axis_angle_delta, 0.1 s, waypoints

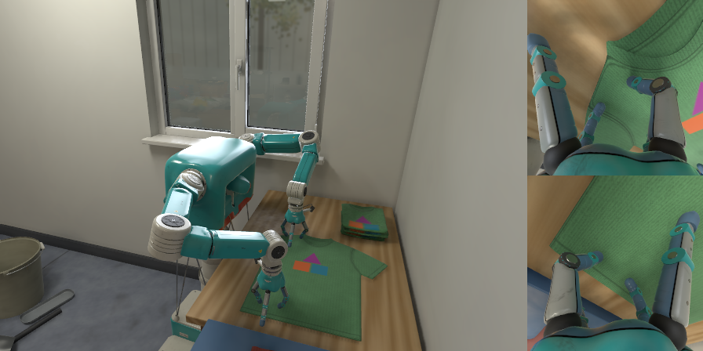R 406 -392 823, 0 0 -100, 100 8 0, 48, tips 0 -31 123, 92 0 112, 0 30 123, -92 0 112. L 377 12 821, 1 0 -100, 100 7 1, 47, tips 0 30 123, 94 0 110, 0 -30 123, -94 0 110. Base. Camera 624 -1112 1560, -31 87 -38, 94 34 3

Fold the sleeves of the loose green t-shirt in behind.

right position: 0.0 0.0 -0.2; gripper: 4.8; thumb: 0.0 0.0 0.0; index: 0.4 0.0 -0.4; middle: 0.0 0.0 0.0; ring: -0.4 0.0 -0.4
left position: 0.0 0.0 -0.2; rotation: 0.28 0.19 0.94 0.6; gripper: 4.8; thumb: 0.0 0.0 0.0; index: 0.2 0.0 -0.2; middle: 0.0 -0.1 0.0; ring: -0.2 0.0 -0.2
base: -0.1 0.0 0.1
